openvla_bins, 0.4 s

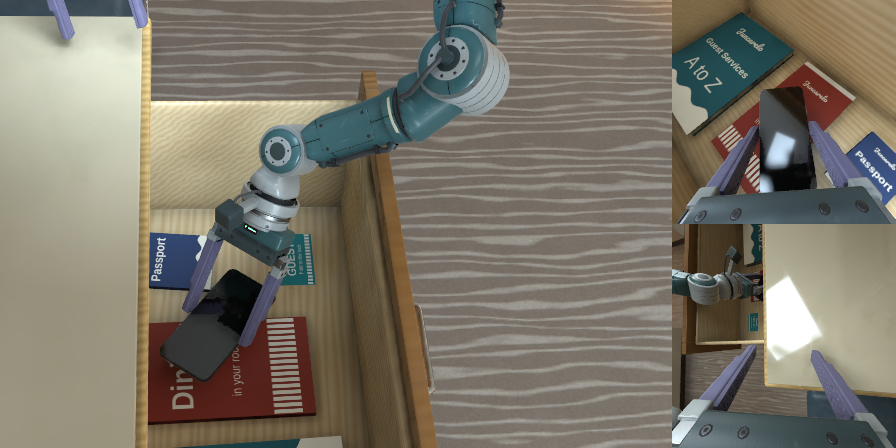R -272 -236 1303, 19 83 53, -98 11 18, 80. L -141 114 1348, -39 87 29, -84 -47 27, 72. Camera 1208, 9 -62 -78

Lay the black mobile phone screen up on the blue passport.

128 128 128 128 128 128 255 117 113 138 122 164 175 198
